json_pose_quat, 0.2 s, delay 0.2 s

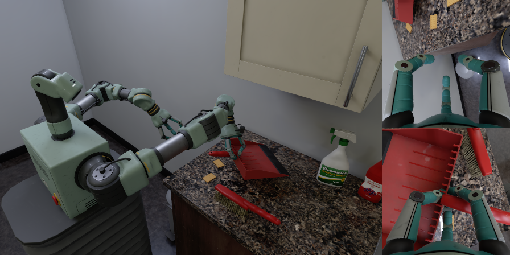R 598 -268 106, -27 -52 -81, -72 66 -19, 3, tips 0 -8 143, 11 4 143, -5 8 142. L 505 20 143, 38 -45 -81, -92 -25 -30, 54, tips 0 35 147, 31 -18 146, -31 -18 146. Camera -151 -754 810, 60 60 -53, 70 -71 -2
{"right": {"position": [0.598, -0.268, 0.106], "rotation": [0.232, 0.358, -0.882, 0.201], "gripper": 0.003, "thumb": [0.000, -0.008, 0.143], "index": [0.011, 0.004, 0.143], "middle": [-0.005, 0.008, 0.142]}, "left": {"position": [0.505, 0.020, 0.143], "rotation": [0.053, 0.729, -0.611, 0.305], "gripper": 0.054, "thumb": [0.000, 0.035, 0.147], "index": [0.031, -0.018, 0.146], "middle": [-0.031, -0.018, 0.146]}}

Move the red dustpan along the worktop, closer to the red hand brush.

{"right": {"position": [0.599, -0.269, 0.072], "rotation": [0.229, 0.358, -0.882, 0.202], "gripper": 0.023, "thumb": [0.004, 0.019, 0.123], "index": [-0.015, -0.011, 0.120], "middle": [-0.001, -0.021, 0.128]}, "left": {"position": [0.505, 0.019, 0.143], "gripper": 0.055, "thumb": [0.000, 0.036, 0.147]}}
